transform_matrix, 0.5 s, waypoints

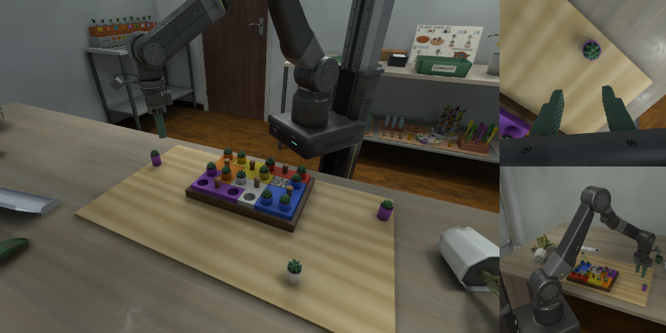R 614 -27 133, -1 0 -100, -14 -99 0, 43. Base. Camera 715 707 454, -40 -74 -54, -88 48 0
matrix: 0.990 -0.141 -0.010 0.614 -0.141 -0.990 0.003 -0.027 -0.010 -0.001 -1.000 0.133; gripper: 0.043
base: 0.000 0.000 0.000

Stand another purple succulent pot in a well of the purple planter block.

matrix: 0.990 -0.141 -0.003 0.646 -0.141 -0.990 0.000 -0.049 -0.003 0.000 -1.000 0.092
